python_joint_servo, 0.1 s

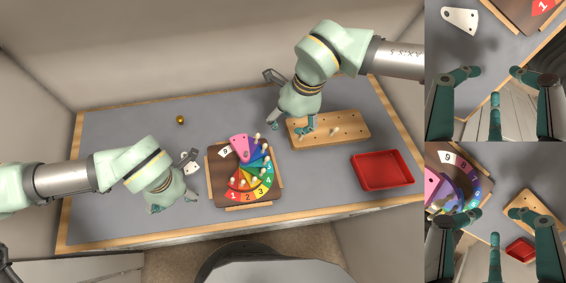R joints 114 19 -115 85 -92 91 -74, 540 -86 169, 0 0 -100, 26 -96 0, 50, tips 0 -33 147, 28 16 146, -28 16 146. L joints 110 51 -107 131 -111 96 -58, 372 220 123, 0 -1 -100, -28 -96 1, 55, tips 0 35 147, 30 -18 146, -31 -18 146. Torso joints 299. Base. Camera 248 97 683, 43 3 -90, -3 -100 -5
right.servo_j([1.993, 0.329, -2.003, 1.483, -1.612, 1.596, -1.296])
right.gripper.move(0.050)
right.move_thumb(0.000, -0.033, 0.147)
right.move_index(0.028, 0.016, 0.146)
right.move_middle(-0.028, 0.016, 0.146)
left.servo_j([1.923, 0.881, -1.874, 2.292, -1.935, 1.681, -1.004])
left.gripper.move(0.055)
left.move_thumb(0.000, 0.035, 0.147)
left.move_index(0.030, -0.018, 0.146)
left.move_middle(-0.031, -0.018, 0.146)
torso.move(0.299)
base.move(0.000, 0.000, 0.000)

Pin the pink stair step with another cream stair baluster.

right.servo_j([1.994, 0.337, -2.003, 1.489, -1.612, 1.594, -1.298])
right.gripper.move(0.049)
right.move_thumb(0.000, -0.033, 0.146)
left.servo_j([1.923, 0.872, -1.871, 2.293, -1.934, 1.683, -0.994])
left.move_middle(-0.030, -0.018, 0.146)
base.move(0.002, 0.030, -0.065)
